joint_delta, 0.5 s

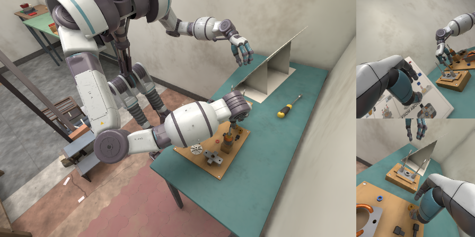R joints 67 28 -61 96 73 -67 -32, 642 55 859, -1 -1 -100, 8 100 -1, 19, tips 21 31 153, 23 85 155, 9 54 93. L joints -15 40 29 126 95 -37 -48, 498 394 958, 53 -31 -79, -67 41 -61, 40, tips 21 -28 153, 30 -89 155, 6 -89 154. Torso joints 507. Base. Camera 802 -479 1524, -48 45 -76, 78 62 -12

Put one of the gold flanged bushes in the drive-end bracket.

R493500498496497507493499t500500500i500500500m500500500 L500500500500500500500501t500500500i500500500m500500500
